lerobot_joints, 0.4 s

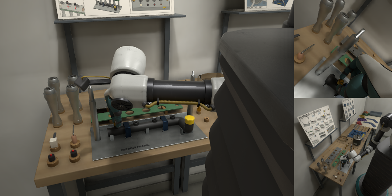R joints -8 8 99 -24 -73 64, 364 -361 57, 0 0 -100, 53 -85 0, 6, tips 13 32 124, 16 60 125, 7 45 63, -10 41 56, -22 41 51. Torso joints 462. Base. Camera 191 156 393, 13 -89 -44, -99 -14 -2
{"j1.pos": -8.4, "j2.pos": 8.5, "j3.pos": 99.1, "j4.pos": -24.4, "j5.pos": -72.6, "j6.pos": 64.2, "grip.pos": 6, "thumb_x.pos": 13.3, "thumb_y.pos": 32.1, "thumb_z.pos": 123.9, "index_x.pos": 15.8, "index_y.pos": 60.3, "index_z.pos": 124.6, "middle_x.pos": 6.6, "middle_y.pos": 45.1, "middle_z.pos": 63.4, "ring_x.pos": -9.6, "ring_y.pos": 41.5, "ring_z.pos": 56.4, "little_x.pos": -21.7, "little_y.pos": 41.5, "little_z.pos": 51.4, "t1.pos": 462.4, "forward.pos": 0.0, "left.pos": 0.0, "turn_left.pos": 0.0}

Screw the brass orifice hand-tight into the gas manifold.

{"j1.pos": -9.7, "j2.pos": 9.9, "j3.pos": 100.4, "j4.pos": -21.5, "j5.pos": -69.9, "j6.pos": 59.4, "grip.pos": 5, "thumb_x.pos": 14.5, "thumb_y.pos": 33.1, "thumb_z.pos": 123.6, "index_x.pos": 15.8, "index_y.pos": 60.1, "index_z.pos": 124.5, "middle_x.pos": 6.6, "middle_y.pos": 45.2, "middle_z.pos": 63.6, "ring_x.pos": -9.9, "ring_y.pos": 41.7, "ring_z.pos": 56.8, "little_x.pos": -21.4, "little_y.pos": 41.5, "little_z.pos": 51.3, "t1.pos": 462.4, "forward.pos": 0.0, "left.pos": 0.0, "turn_left.pos": 0.0}
